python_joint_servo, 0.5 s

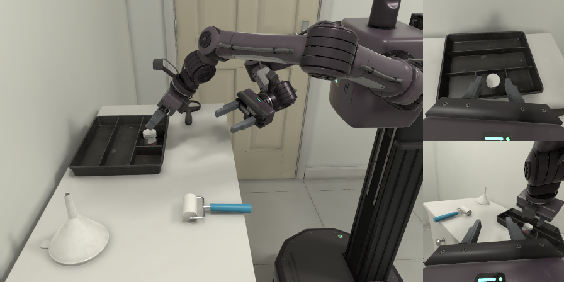R joints 66 17 -93 115 32 -58 -149, 501 172 115, 82 56 -10, 56 -76 32, 56. L joints 117 27 -115 83 -52 -4 -42, 702 109 88, 63 -11 -77, -18 -98 0, 52. Torso joints 675. Camera 575 1001 530, -3 -87 -50, -100 4 0
right.servo_j([1.153, 0.301, -1.619, 2.001, 0.565, -1.018, -2.601])
right.gripper.move(0.056)
left.servo_j([2.043, 0.466, -2.015, 1.444, -0.913, -0.070, -0.736])
left.gripper.move(0.052)
torso.move(0.675)

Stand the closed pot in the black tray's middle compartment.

right.servo_j([1.151, 0.302, -1.613, 1.999, 0.557, -1.017, -2.597])
left.servo_j([2.186, 0.596, -1.976, 1.693, -1.032, -0.065, -0.637])
